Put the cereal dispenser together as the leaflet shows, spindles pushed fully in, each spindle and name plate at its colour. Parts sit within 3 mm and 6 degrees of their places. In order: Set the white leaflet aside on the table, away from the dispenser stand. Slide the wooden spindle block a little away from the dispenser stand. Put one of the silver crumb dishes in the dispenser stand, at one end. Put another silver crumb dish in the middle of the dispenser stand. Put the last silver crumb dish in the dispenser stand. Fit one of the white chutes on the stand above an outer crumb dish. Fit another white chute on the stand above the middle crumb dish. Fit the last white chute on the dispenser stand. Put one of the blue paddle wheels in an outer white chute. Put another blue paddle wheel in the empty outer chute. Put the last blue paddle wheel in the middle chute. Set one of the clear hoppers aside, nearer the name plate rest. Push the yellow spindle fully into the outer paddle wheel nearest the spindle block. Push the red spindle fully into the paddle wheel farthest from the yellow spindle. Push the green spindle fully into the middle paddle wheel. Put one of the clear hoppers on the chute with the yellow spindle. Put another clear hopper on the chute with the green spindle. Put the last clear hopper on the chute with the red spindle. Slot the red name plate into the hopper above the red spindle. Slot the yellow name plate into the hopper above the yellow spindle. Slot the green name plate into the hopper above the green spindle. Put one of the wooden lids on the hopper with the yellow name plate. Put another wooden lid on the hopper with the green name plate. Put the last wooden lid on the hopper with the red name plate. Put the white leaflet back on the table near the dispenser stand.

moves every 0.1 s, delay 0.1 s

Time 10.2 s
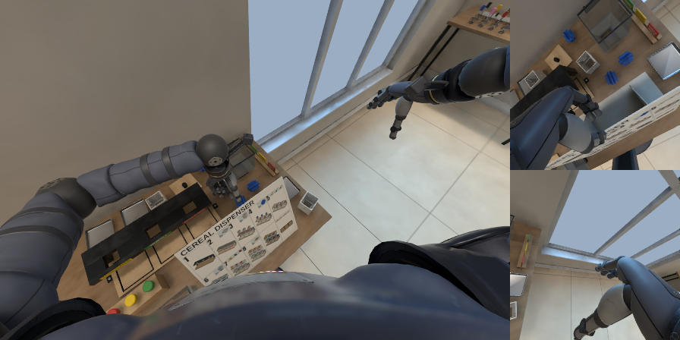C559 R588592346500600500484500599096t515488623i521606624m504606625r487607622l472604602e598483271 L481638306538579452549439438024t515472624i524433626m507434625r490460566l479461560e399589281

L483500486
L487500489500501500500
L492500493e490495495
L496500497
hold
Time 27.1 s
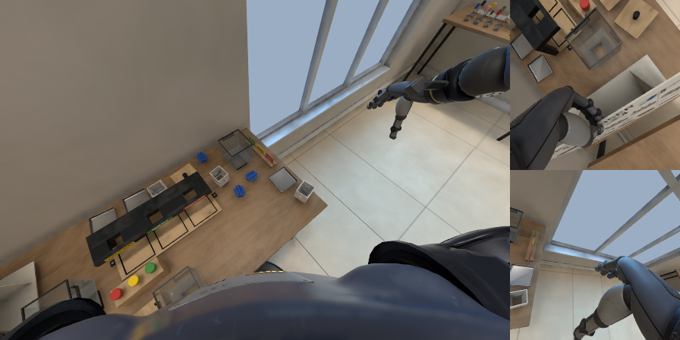C559 R588592346500600500484500599096t515488623i521606624m504606625r487607622l472604602e599483271 L302640220446572457443431455000t515460623i524448624m508447624r491459558l480462554e366546194

L501498500
hold
hold
hold
L502500497500499501500
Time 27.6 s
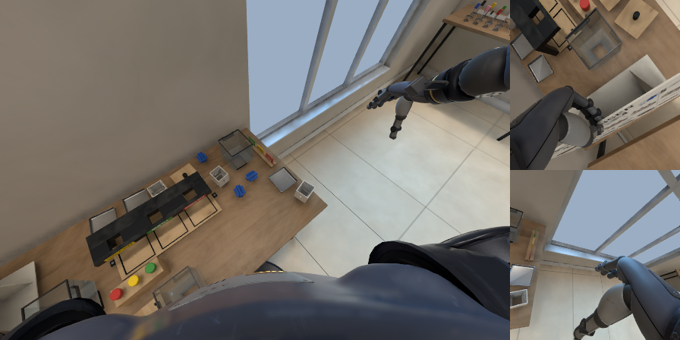C559 R588592346500600500484500599096t515488623i521606624m504606625r487607622l472604602e599483271 L302640220446572457443431455000t515460623i524448624m508447624r491459558l480462554e366546194

L503502495501498502500e502501493
L501505496e501502496
L500507499e498502502
L500510501e498502507
L500511502e497502508
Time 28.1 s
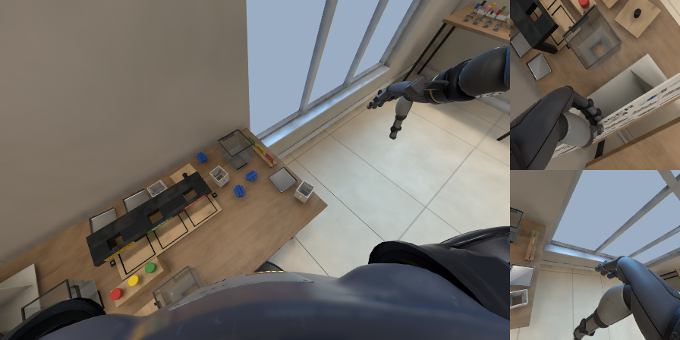C559 R588592346500600500484500599096t515488623i521606624m504606625r487607622l472604602e598483272 L303644219446572457445431453000t515460623i524448624m508447624r491459558l480462554e366547195

L500510500e498502506
L501507500
hold
hold
L500499500
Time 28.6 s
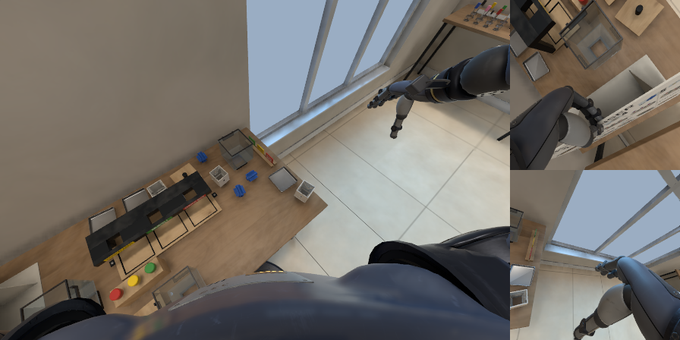C559 R588591346500600500484500599096t515488623i521606624m504606625r487607622l472604602e598483271 L303647219445572457445431453000t515460623i524448624m508447624r491459558l480462554e365547196

hold
L500500500500500500500t503473487i497512494m497512493l499500500
Lt501490497i499504498m499504498l499500500
Lt500501500i500499500m501499500l501500500
Lt501502500i500498500m503498500l501500500
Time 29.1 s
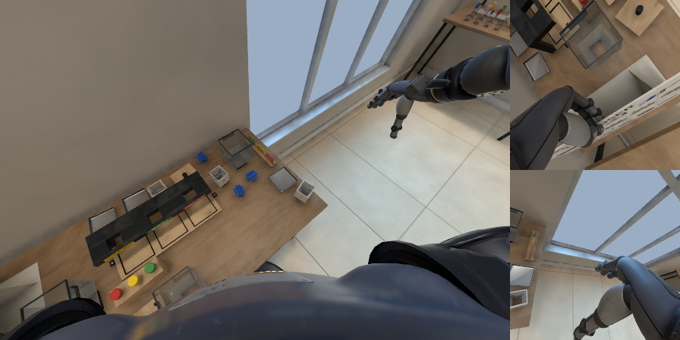C559 R588591346500600500484500599096t515488623i521606624m504606625r487607622l472604602e598483271 L303647219446572458445431453000t515462624i524447624m506447624r491459557l479462554e365547196

Lt500503499i500497500m501496500
Lt500503500i500496500m501496500
Lt500509500i500489500m501489500r500500502l500500502
Lt500507501i500490501m500491501r499499504
Lm499493501r499500505l500499504
